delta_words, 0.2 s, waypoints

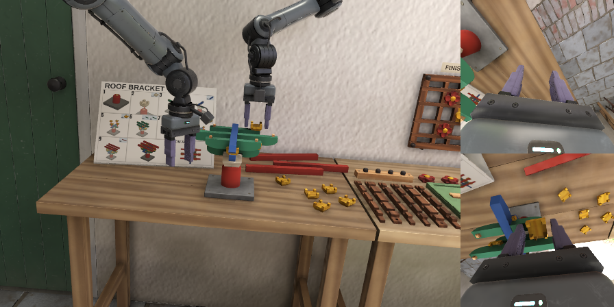R 104 303 1221, 0 100 0, 100 0 -4, 53. L -113 366 1022, 0 100 0, -71 0 -71, 53. Base. Camera 508, 2 32 95, 100 -7 0

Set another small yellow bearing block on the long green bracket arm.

R right 7 up 21 tipnear 1 cw 3 L right 0 B500500500
